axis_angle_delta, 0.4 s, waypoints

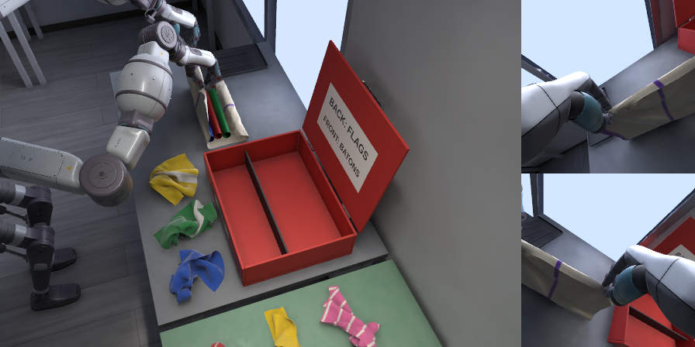R 832 -63 259, 1 0 -100, 100 1 1, 0, tips 21 54 151, 30 69 154, 6 67 152. L 831 198 235, 1 1 -100, -100 0 -1, 0, tips 22 -53 150, 29 -72 154, 6 -67 151. Base. Camera 635 -1239 1254, 20 59 -78, 95 -32 0

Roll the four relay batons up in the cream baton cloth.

right position: 0.5 0.0 0.6; rotation: 0.36 0.81 0.46 0.9; thumb: 0.3 2.1 -0.9; index: -0.1 -1.9 -0.8; middle: 0.0 -0.3 -0.1
left position: 0.4 0.0 0.4; rotation: -0.91 -0.39 0.13 0.2; thumb: 0.2 -2.1 -0.9; index: 0.0 2.0 -0.8; middle: 0.0 0.3 -0.2
base: -0.1 0.0 0.0
